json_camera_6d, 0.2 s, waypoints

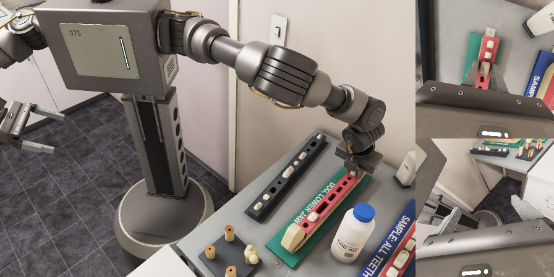R -425 -17 821, 86 26 43, 8 77 -64, 110. L 449 97 901, 29 54 79, 67 47 -57, 28. Base. Camera 764, -5 -75 -66
{"right": {"position": [-0.425, -0.017, 0.821], "rotation": [0.496, -0.585, -0.642, 0.083, 0.768, -0.636], "gripper": 0.110}, "left": {"position": [0.449, 0.097, 0.901], "rotation": [0.679, -0.699, 0.225, 0.673, 0.469, -0.572], "gripper": 0.028}, "base": [0.000, 0.000, 0.000]}

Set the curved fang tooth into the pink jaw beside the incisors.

{"right": {"position": [-0.425, -0.017, 0.821], "rotation": [0.496, -0.585, -0.642, 0.083, 0.768, -0.636], "gripper": 0.110}, "left": {"position": [0.449, 0.087, 0.892], "rotation": [0.679, -0.699, 0.225, 0.673, 0.469, -0.572], "gripper": 0.028}, "base": [0.000, 0.000, 0.000]}
